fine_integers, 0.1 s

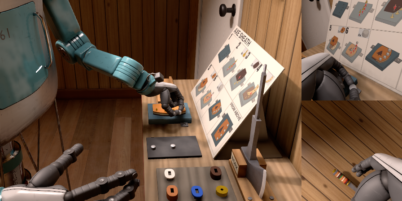R 415 -239 253, 45 89 9, 89 -45 5, 96, tips 15 -12 123, 21 106 124, 4 106 125. L 447 290 53, 53 -13 -84, -24 -97 0, 2, tips 18 -34 106, 18 -58 108, 7 -44 67. Base. Camera 584 -595 552, -22 86 -45, 97 25 -1
41544,-23897,25270,-14521,-9433,-16295,9600,1503,-1200,12308,2121,10562,12426,405,10632,12533,44738,29035,5271,29247,-3540,8624,225,1775,-3364,10622,1830,-5780,10810,661,-4398,6742,0,0,0

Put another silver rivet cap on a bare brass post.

41563,-23903,25278,-14524,-9426,-16298,9600,1500,-1198,12309,2123,10560,12426,403,10630,12534,42889,32967,5071,29171,-3790,8601,0,1776,-3537,10524,1836,-5476,10673,660,-4404,6763,-14,7,3
